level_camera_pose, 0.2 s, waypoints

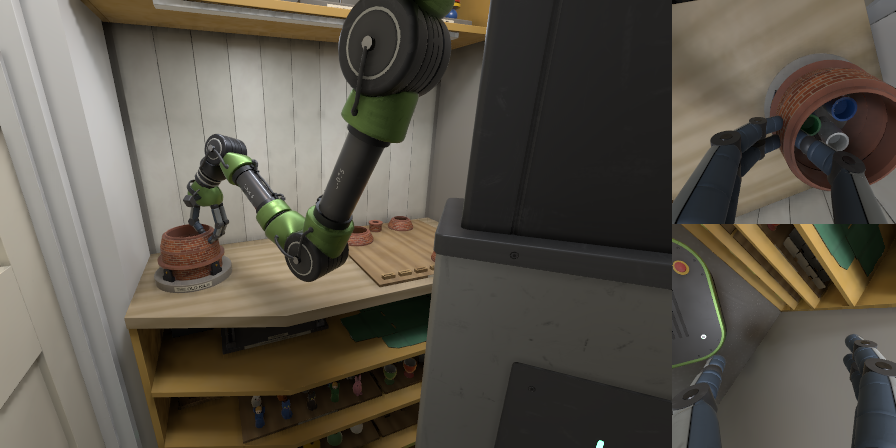R 475 502 567, 10 89 45, 38 -45 81, 126, tips 0 -75 146, 12 74 147, -12 74 147. L -338 297 783, -1 100 -2, -98 -1 21, 4, tips 0 12 145, 12 -9 147, -12 -9 146. Base. Camera 1239, 0 32 95, 100 0 0
R619625392510589545538455581126t500500500i500500500m500500500 L416574446499600498402499521004t500500500i500500500m500500500 B500500500

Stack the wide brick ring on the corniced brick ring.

L415574446498600499402498521015t500508500i500491500m500492500
